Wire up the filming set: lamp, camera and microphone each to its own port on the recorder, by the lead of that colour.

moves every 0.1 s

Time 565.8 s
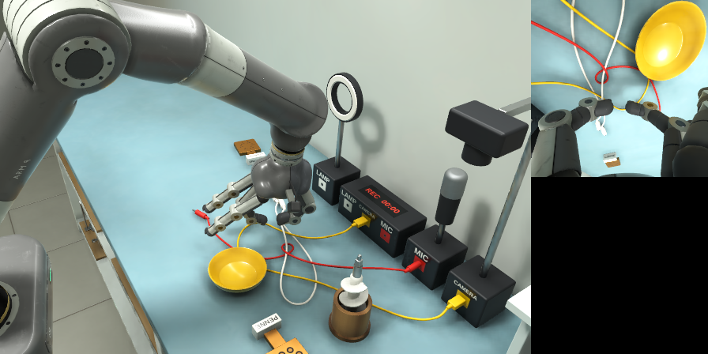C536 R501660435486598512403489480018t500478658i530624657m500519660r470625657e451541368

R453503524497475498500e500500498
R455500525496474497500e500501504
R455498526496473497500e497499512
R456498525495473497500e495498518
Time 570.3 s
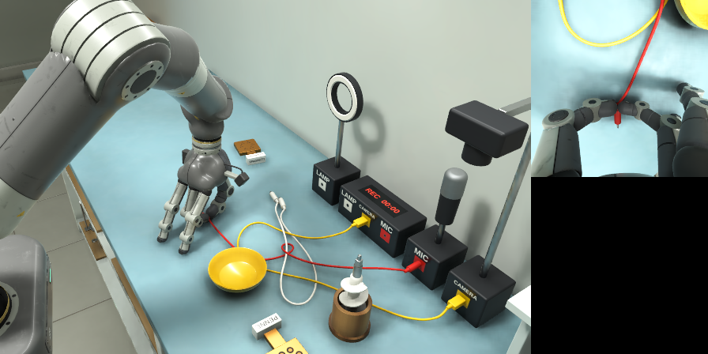C536 R469674453493599491441489420000t500484656i530601673m500507659r470603673e458550379

R500495500
R500493500t500506497m500489494r500495503
R502490499500502500500t500505498m500491495r500496502
R506485498500505500500t500503499i500498501m500494497
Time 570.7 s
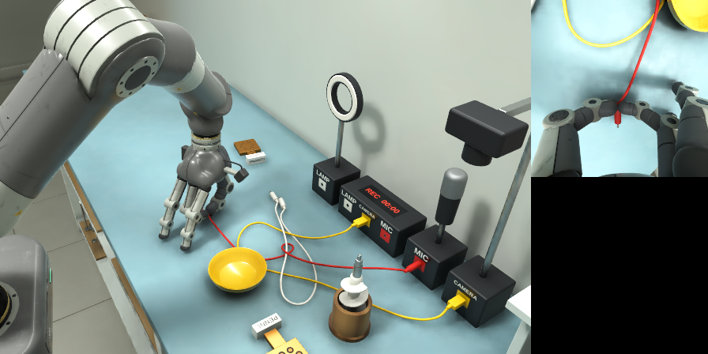C536 R469671453494599492440490421000t500484657i530595676m500508660r470597676e457548377

R511482495501511500500r500499500
R517480491501518500500r500499500
R522479488501523501500i500501500m500493496
R525479487501526501500t500505498m500492496
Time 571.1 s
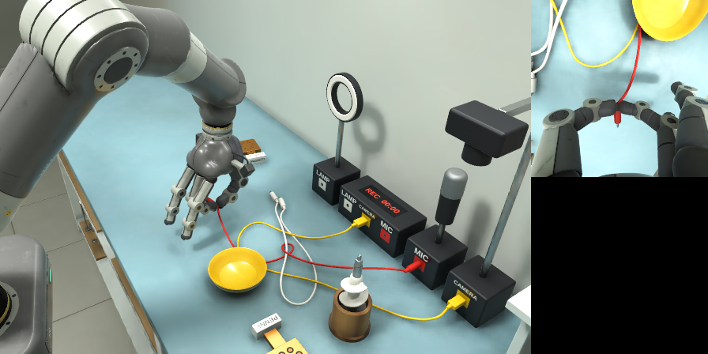C536 R476662450492600495422491438000t500484657i530594677m500508660r470595676e453544372

R527481486500528501500t500506498m500491495
R529484485500528500500t500507497m500489494
R532488483500528500500m500488493
R535491480500529501500t500508496m500486492
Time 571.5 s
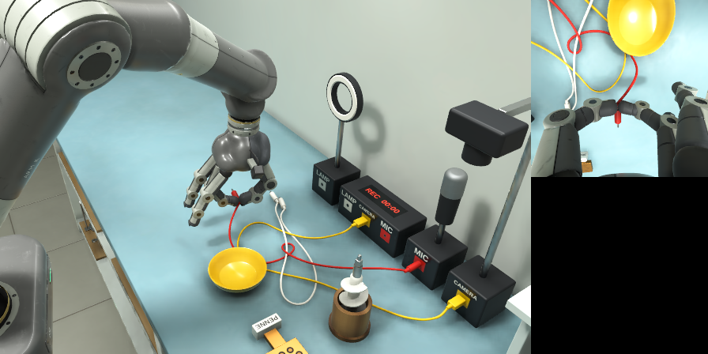C536 R489655443490600500403490476000t500485657i530595676m500508660r470595676e451541367

R537494479500528501500i500499500
R539496478500528501500
R539497478499528501500t500509496
R540498477499528501500
